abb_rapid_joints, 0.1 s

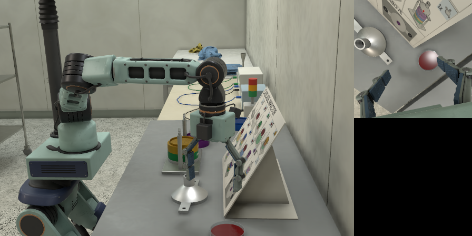R joints 72 62 76 68 -58 89 -70, 504 -370 977, 0 1 -100, 88 -48 0, 123. Torso joints 306. Base. Camera 532 -1381 1442, -11 95 -28, 99 10 -4
MoveAbsJ [71.7,61.6,76.0,67.6,-58.2,89.2,-69.5], vmax, fine, tool0;
g_MoveTo 122.9;
Set_torso [305.6];
Set_base [0.0,0.0,0.0];

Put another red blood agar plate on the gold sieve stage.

MoveAbsJ [67.3,65.9,72.9,58.6,-61.1,88.6,-74.2], vmax, fine, tool0;
Set_base [-0.2,-0.2,0.0];
